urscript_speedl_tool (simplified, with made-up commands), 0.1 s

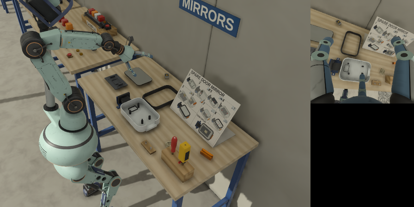R -68 858 1363, 65 67 35, 42 8 -91, 142, tips 0 -82 147, 71 41 147, -71 41 147. Base. Camera 1241, 2 65 76, 100 -2 0

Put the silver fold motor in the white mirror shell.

speedl(in_tool([0.000, 0.000, 0.000, 0.00, 0.00, 0.00]), a=5)
rq_move(0)
set_thumb([0.000, 0.000, 0.000])
set_index([0.000, 0.000, 0.000])
set_middle([0.000, 0.000, 0.000])
set_base([0.046, 0.161, 0.00])
